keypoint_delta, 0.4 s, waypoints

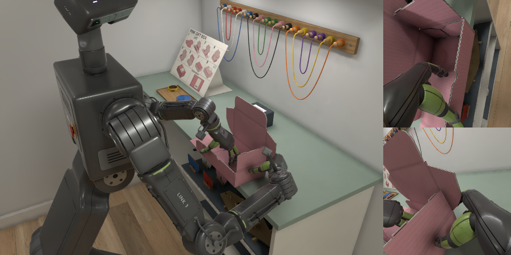R 226 725 965, -51 53 68, 75 -12 65, 70, tips 12 5 125, 23 91 126, 6 89 125, -9 40 62, -21 40 56. L 87 762 1062, -21 94 26, -94 -26 21, 96, tips 16 17 120, 22 -98 126, 7 -107 125, -10 -40 66, -22 -39 60. Base. Camera 1614, -1 51 86, 100 2 0

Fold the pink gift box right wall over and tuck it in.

R499502502498501498505500503t503499500i500499500m500501500r499501498l500501499 L498517504504489520484500501t498498500i504508502m500500500r500500499l500500500 B500500500
